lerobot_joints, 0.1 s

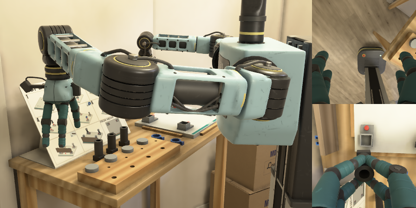R joints 89 97 -85 95 -99 90 26, 378 -593 141, 5 -17 -98, -87 48 -13, 0, tips 20 -4 130, 19 7 131, -19 6 131, -19 -5 131. L joints 98 31 -85 85 -84 99 -35, 513 122 208, 0 0 -100, 0 -100 0, 112, tips 19 66 131, 19 -66 131, -19 -66 131, -19 66 131. Torso joints 735. Base. Camera 238 944 512, 6 -96 -27, -100 -6 0
{"right_j1.pos": 88.5, "right_j2.pos": 97.3, "right_j3.pos": -85.4, "right_j4.pos": 94.6, "right_j5.pos": -99.3, "right_j6.pos": 89.7, "right_j7.pos": 26.2, "right_grip.pos": 0, "right_thumb_x.pos": 19.8, "right_thumb_y.pos": -3.6, "right_thumb_z.pos": 130.0, "right_index_x.pos": 18.6, "right_index_y.pos": 6.9, "right_index_z.pos": 131.1, "right_middle_x.pos": -18.6, "right_middle_y.pos": 5.9, "right_middle_z.pos": 130.6, "right_ring_x.pos": -18.6, "right_ring_y.pos": -5.1, "right_ring_z.pos": 131.0, "left_j1.pos": 97.6, "left_j2.pos": 31.1, "left_j3.pos": -84.9, "left_j4.pos": 85.5, "left_j5.pos": -84.2, "left_j6.pos": 99.4, "left_j7.pos": -34.8, "left_grip.pos": 100, "left_thumb_x.pos": 18.6, "left_thumb_y.pos": 66.1, "left_thumb_z.pos": 131.0, "left_index_x.pos": 18.6, "left_index_y.pos": -66.1, "left_index_z.pos": 131.0, "left_middle_x.pos": -18.6, "left_middle_y.pos": -66.1, "left_middle_z.pos": 131.0, "left_ring_x.pos": -18.6, "left_ring_y.pos": 66.1, "left_ring_z.pos": 131.0, "t1.pos": 734.7, "forward.pos": 0.0, "left.pos": 0.0, "turn_left.pos": 0.0}

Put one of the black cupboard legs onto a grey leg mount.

{"right_j1.pos": 85.4, "right_j2.pos": 99.5, "right_j3.pos": -88.3, "right_j4.pos": 91.9, "right_j5.pos": -100.2, "right_j6.pos": 82.6, "right_j7.pos": 22.9, "right_grip.pos": 0, "right_thumb_x.pos": 18.2, "right_thumb_y.pos": 6.2, "right_thumb_z.pos": 124.8, "right_index_x.pos": 18.6, "right_index_y.pos": -12.0, "right_index_z.pos": 121.3, "right_middle_x.pos": -18.6, "right_middle_y.pos": -10.3, "right_middle_z.pos": 121.4, "right_ring_x.pos": -18.6, "right_ring_y.pos": 13.3, "right_ring_z.pos": 120.9, "left_j1.pos": 97.6, "left_j2.pos": 31.1, "left_j3.pos": -84.9, "left_j4.pos": 85.4, "left_j5.pos": -84.2, "left_j6.pos": 99.4, "left_j7.pos": -34.9, "left_grip.pos": 100, "left_thumb_x.pos": 18.6, "left_thumb_y.pos": 66.1, "left_thumb_z.pos": 131.0, "left_index_x.pos": 18.6, "left_index_y.pos": -66.1, "left_index_z.pos": 131.0, "left_middle_x.pos": -18.6, "left_middle_y.pos": -66.1, "left_middle_z.pos": 131.0, "left_ring_x.pos": -18.6, "left_ring_y.pos": 66.2, "left_ring_z.pos": 131.0, "t1.pos": 734.7, "forward.pos": 0.0, "left.pos": 0.0, "turn_left.pos": 0.0}
